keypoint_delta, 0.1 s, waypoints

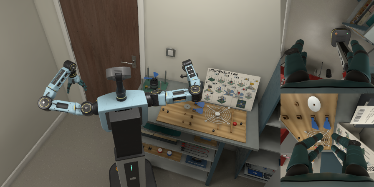R 408 1244 1391, 36 92 -14, 33 1 94, 20, tips 19 -18 131, 19 18 131, -19 18 131, -19 -18 131. L -529 1143 1281, 0 100 0, 98 0 18, 112, tips 19 66 131, 19 -66 131, -19 -66 131, -19 66 131. Base. Camera 1457, -2 69 73, 100 4 0

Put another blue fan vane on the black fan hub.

R514559492499500505497500496i500500500m500500500r500500500 L500501499500499500500500501r500500500 B500499500
